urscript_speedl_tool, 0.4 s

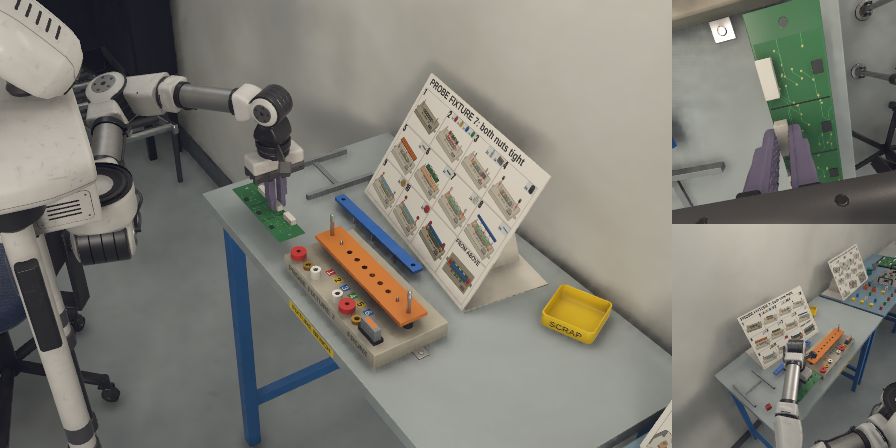R -122 1027 1417, 0 100 0, -85 0 -52, 11. Base. Camera 1097, 0 61 79, 100 0 0

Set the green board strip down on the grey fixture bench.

speedl(in_tool([-0.016, 0.005, 0.057, 0.00, 0.00, 0.00]), a=5)
rq_move(255)
set_base([0.000, 0.000, 0.000])
